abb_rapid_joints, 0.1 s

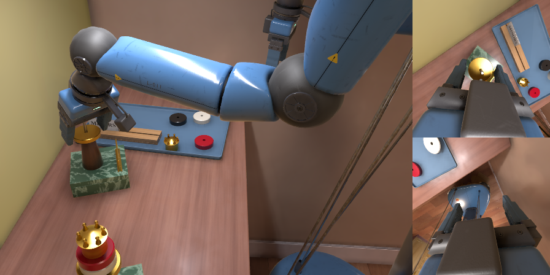R joints 3 -20 127 0 -102 -2, 324 -225 147, 8 0 -100, 0 -100 0, 94. L joints 2 13 85 13 -73 -28, 609 187 128, 42 -20 -88, -42 -91 0, 66. Torso joints 823. Camera 152 677 561, 30 -75 -58, -93 -38 1
T_ROB_R: MoveAbsJ [2.6,-20.1,126.8,0.4,-101.8,-2.5], vmax, fine, tool0;
T_ROB_R: g_MoveTo 94.0;
T_ROB_L: MoveAbsJ [2.1,12.6,84.8,12.9,-72.6,-28.3], vmax, fine, tool0;
T_ROB_L: g_MoveTo 65.9;
Set_torso [822.9];

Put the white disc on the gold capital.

T_ROB_L: MoveAbsJ [1.7,12.9,87.6,13.0,-75.8,-28.2], vmax, fine, tool0;
